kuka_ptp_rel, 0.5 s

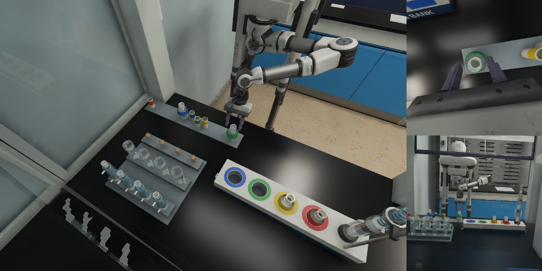R joints -81 103 93 141 103 70 -70, 617 63 112, 34 3 -94, 9 -100 0, 52. Torso joints 655. Base. Camera 1169 265 862, -47 -32 -82, -51 86 -4

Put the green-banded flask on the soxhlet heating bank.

PTP_REL {A1 0.51, A2 -1.03, A3 2.47, A4 -0.02, A5 2.74, A6 -0.53, A7 -0.82}
GRIP(25.4)
